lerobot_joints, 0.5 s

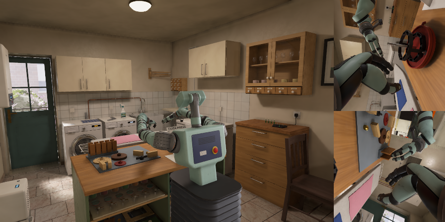R joints 91 48 -54 45 138 -63 -96, 754 -193 1117, 81 14 -57, -17 99 1, 34, tips 13 16 105, 18 62 106, 3 63 106. L joints 90 15 -20 38 96 -69 -59, 726 -32 1086, 56 -26 -79, 2 96 -29, 34, tips 12 -16 104, 18 -62 105, 3 -63 105. Torso joints 223. Base. Camera -920 816 1474, 84 -52 -12, -53 -85 -1
{"right_j1.pos": 90.6, "right_j2.pos": 47.9, "right_j3.pos": -53.7, "right_j4.pos": 45.4, "right_j5.pos": 137.7, "right_j6.pos": -63.3, "right_j7.pos": -96.1, "right_grip.pos": 42, "right_thumb_x.pos": 12.6, "right_thumb_y.pos": 16.2, "right_thumb_z.pos": 104.6, "right_index_x.pos": 17.8, "right_index_y.pos": 62.4, "right_index_z.pos": 105.8, "right_middle_x.pos": 2.8, "right_middle_y.pos": 63.1, "right_middle_z.pos": 105.9, "left_j1.pos": 89.8, "left_j2.pos": 15.4, "left_j3.pos": -19.8, "left_j4.pos": 37.6, "left_j5.pos": 96.2, "left_j6.pos": -69.2, "left_j7.pos": -58.7, "left_grip.pos": 43, "left_thumb_x.pos": 12.2, "left_thumb_y.pos": -15.8, "left_thumb_z.pos": 104.2, "left_index_x.pos": 18.3, "left_index_y.pos": -62.3, "left_index_z.pos": 105.3, "left_middle_x.pos": 3.2, "left_middle_y.pos": -63.0, "left_middle_z.pos": 105.1, "t1.pos": 222.5, "forward.pos": 0.0, "left.pos": 0.0, "turn_left.pos": 0.0}

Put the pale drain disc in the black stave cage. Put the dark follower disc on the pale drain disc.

{"right_j1.pos": 90.5, "right_j2.pos": 48.1, "right_j3.pos": -53.6, "right_j4.pos": 45.3, "right_j5.pos": 137.9, "right_j6.pos": -63.5, "right_j7.pos": -96.3, "right_grip.pos": 42, "right_thumb_x.pos": 12.4, "right_thumb_y.pos": 15.8, "right_thumb_z.pos": 104.6, "right_index_x.pos": 17.8, "right_index_y.pos": 62.4, "right_index_z.pos": 105.8, "right_middle_x.pos": 2.8, "right_middle_y.pos": 63.2, "right_middle_z.pos": 105.8, "left_j1.pos": 90.1, "left_j2.pos": 15.1, "left_j3.pos": -19.9, "left_j4.pos": 37.1, "left_j5.pos": 96.1, "left_j6.pos": -69.0, "left_j7.pos": -58.8, "left_grip.pos": 43, "left_thumb_x.pos": 12.3, "left_thumb_y.pos": -15.8, "left_thumb_z.pos": 104.2, "left_index_x.pos": 18.2, "left_index_y.pos": -62.8, "left_index_z.pos": 105.3, "left_middle_x.pos": 3.2, "left_middle_y.pos": -63.0, "left_middle_z.pos": 105.1, "t1.pos": 222.5, "forward.pos": -2.4, "left.pos": 151.3, "turn_left.pos": 0.1}
